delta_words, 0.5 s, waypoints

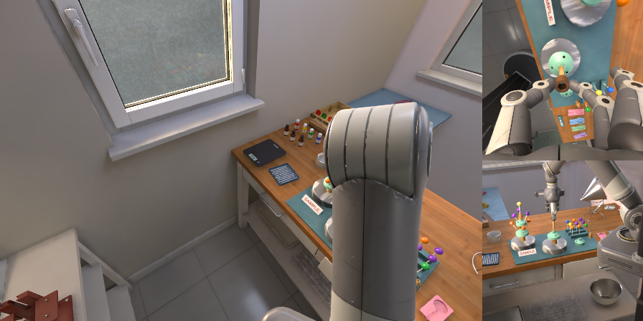R 437 637 426, 4 100 2, 93 -4 35, 21, tips 0 -24 175, 30 94 176, 0 20 178, -30 94 176. Base. Camera 872, 0 70 71, 100 0 0

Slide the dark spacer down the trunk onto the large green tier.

R down 44 away 1 tipaway 0 close 14t500508497i500500500m500489497r500500500 B500500500
